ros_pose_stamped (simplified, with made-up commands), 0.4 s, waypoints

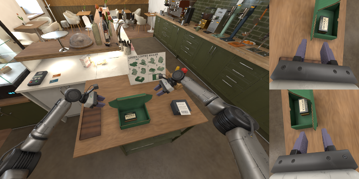R 649 -204 1114, -9 71 -69, 99 16 3, 40. L 586 185 1114, 13 -71 -69, -99 -16 -3, 39. Base. Head -4 49. Camera 238 -6 1619, 66 -5 -75, -7 -100 0
right_pose: {position: {x: 0.6485, y: -0.2039, z: 1.1145}, orientation: {x: -0.593, y: -0.704, z: -0.264, w: 0.288}}
right_gripper: {position: 0.0402}
left_pose: {position: {x: 0.5865, y: 0.1849, z: 1.1145}, orientation: {x: 0.698, y: -0.600, z: 0.306, w: 0.244}}
left_gripper: {position: 0.0395}
base: {forward: 0.0000, left: 0.0000, turn_left: 0.000}
head: {pan: -0.074, tilt: 0.848}

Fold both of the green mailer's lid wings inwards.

right_pose: {position: {x: 0.6455, y: -0.1566, z: 1.0689}, orientation: {x: -0.587, y: -0.710, z: -0.280, w: 0.271}}
left_pose: {position: {x: 0.5999, y: 0.1384, z: 1.0690}, orientation: {x: 0.690, y: -0.608, z: 0.320, w: 0.228}}
base: {forward: 0.0000, left: 0.0002, turn_left: 0.000}
